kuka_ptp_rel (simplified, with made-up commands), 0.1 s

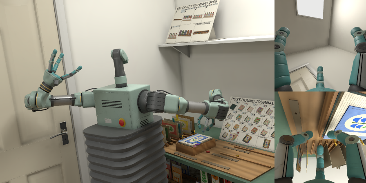R joints 68 36 -65 76 -123 107 36, 556 -181 106, -10 37 -92, -82 49 28, 40, tips 0 -28 147, 24 14 147, -24 14 147. L joints 83 142 82 106 -82 86 -95, -262 78 680, 53 -39 75, 43 -64 -64, 142, tips 0 82 147, 71 -41 147, -71 -41 147. Torso joints 402. Base. Camera -1237 -1199 756, 74 64 -17, 64 -76 -11

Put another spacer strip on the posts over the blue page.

R: PTP_REL {A1 1.88, A2 -3.92, A3 -3.60, A4 -4.28, A5 -2.28, A6 -0.53, A7 -4.08}
